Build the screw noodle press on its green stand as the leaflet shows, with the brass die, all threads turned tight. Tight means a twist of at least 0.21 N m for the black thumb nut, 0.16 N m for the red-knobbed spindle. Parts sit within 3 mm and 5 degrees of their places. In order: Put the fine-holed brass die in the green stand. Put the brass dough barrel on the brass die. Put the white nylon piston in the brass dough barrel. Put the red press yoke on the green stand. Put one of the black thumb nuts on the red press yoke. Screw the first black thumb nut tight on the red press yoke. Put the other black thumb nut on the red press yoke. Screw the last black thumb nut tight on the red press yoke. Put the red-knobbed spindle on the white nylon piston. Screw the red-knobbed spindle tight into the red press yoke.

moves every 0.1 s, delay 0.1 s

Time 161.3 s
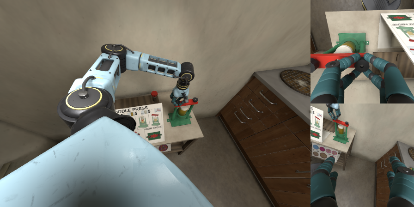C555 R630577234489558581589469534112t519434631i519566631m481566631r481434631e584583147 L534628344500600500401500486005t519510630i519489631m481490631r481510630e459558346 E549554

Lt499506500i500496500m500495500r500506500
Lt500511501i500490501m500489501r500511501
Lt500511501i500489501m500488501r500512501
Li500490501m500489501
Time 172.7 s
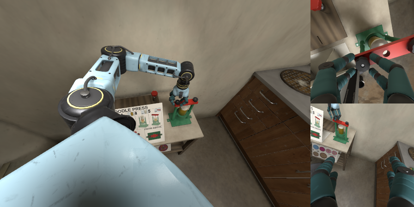C555 R630576234489558581589469534112t519434631i519566631m481566631r481434631e585583148 L534627344500600500600500501030t519523631i519477631m481477631r481523631e458560346 E549554

L499499500500428500500
L499499499500428500500
L499499499500428500500
L499499499500429500500e502501500
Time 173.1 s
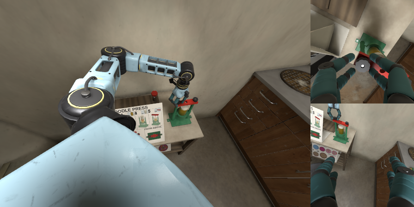C555 R630576234489558581589469534112t519434631i519566631m481566631r481434631e585583148 L534627344501600500568499573030t519523631i519477631m481477631r481523631e458561346 E549554

L499500500500429500500
L499500500500429500500
L499500500500428500500
L499500499500428500500
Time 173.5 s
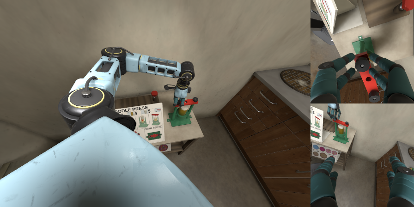C555 R630576234489558581589469534112t519434631i519566631m481566631r481434631e585583148 L534627344500600500494500600030t519523631i519477631m481477631r481523631e458561346 E549554

L499499500500428500500e501501500
L499500499499428500500
L499500500499432500500
L499500500500451500500
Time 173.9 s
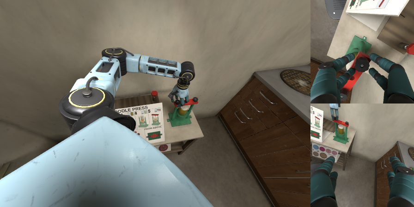C555 R630576234489558581589469534112t519434631i519566631m481566631r481434631e585583148 L534627344500600500424500565030t519523631i519477631m481477631r481523631e458562346 E549554

L498499500500473500500
hold
hold
L499500499
